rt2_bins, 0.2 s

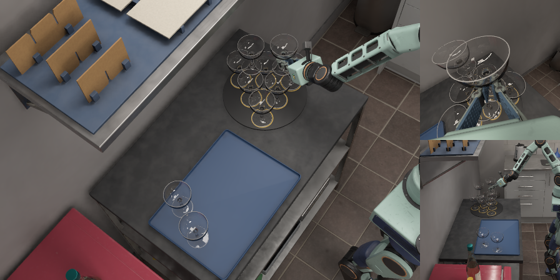R 660 -50 198, 80 -17 -58, -21 -98 0, 8. Camera -47 771 1623, 41 -26 -88, -67 -73 -9

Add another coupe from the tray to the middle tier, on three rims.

0 138 127 120 128 128 128 245
